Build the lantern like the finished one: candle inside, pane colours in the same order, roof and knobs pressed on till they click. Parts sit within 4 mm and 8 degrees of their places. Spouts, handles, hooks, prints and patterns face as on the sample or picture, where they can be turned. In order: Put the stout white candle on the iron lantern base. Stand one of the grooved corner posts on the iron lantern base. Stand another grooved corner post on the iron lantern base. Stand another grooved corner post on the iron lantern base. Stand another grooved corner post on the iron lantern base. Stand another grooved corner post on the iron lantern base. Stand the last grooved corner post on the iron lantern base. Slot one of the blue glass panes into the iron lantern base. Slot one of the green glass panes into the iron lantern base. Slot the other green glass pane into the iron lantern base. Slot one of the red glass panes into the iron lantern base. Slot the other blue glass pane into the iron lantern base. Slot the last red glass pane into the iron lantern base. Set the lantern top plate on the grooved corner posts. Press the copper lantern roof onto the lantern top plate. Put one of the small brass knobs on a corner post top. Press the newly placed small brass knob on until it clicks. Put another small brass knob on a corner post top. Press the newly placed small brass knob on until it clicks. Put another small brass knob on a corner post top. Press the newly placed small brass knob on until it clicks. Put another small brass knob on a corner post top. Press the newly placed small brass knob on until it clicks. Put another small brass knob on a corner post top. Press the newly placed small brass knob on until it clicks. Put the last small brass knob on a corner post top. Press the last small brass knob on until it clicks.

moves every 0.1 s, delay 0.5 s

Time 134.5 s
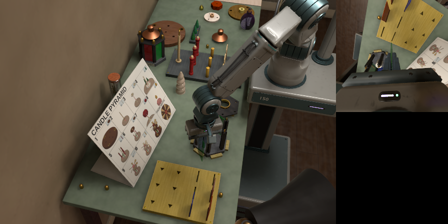C550 R530742418500600500404500473002e590625445

R506485531500481500500
R506490528500483500500
R505494524500486500500
R503500517501491500500
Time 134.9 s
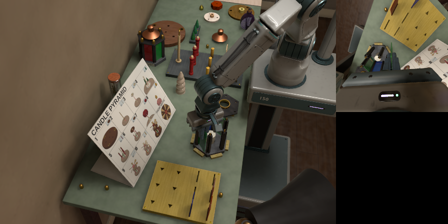C550 R531737425500600500409500458002e591620452

R502504509501494500500
hold
R500502501
hold
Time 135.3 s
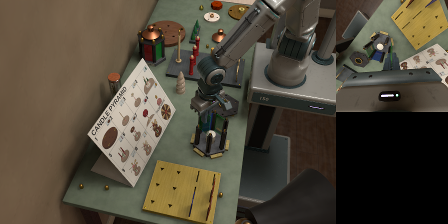C550 R534731438500600499424499435002e593613464

hold
hold
hold
hold
